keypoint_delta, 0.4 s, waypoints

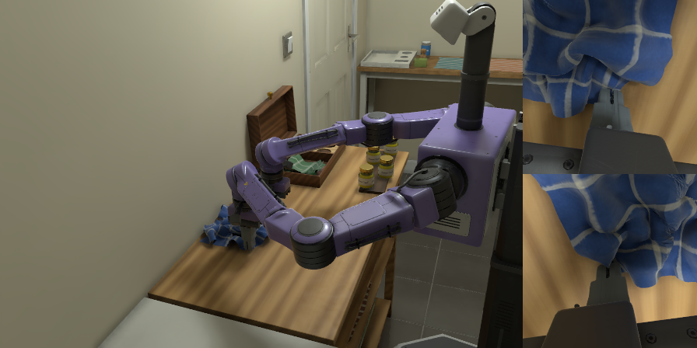R -13 820 1356, -1 100 0, -91 -1 41, 2. L -87 822 1204, 1 100 -1, 89 -1 -45, 2. Base. Camera 1642, -3 45 89, 100 7 0

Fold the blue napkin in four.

R515448511494499501502499497 L510448494496500503504500500 B500500500
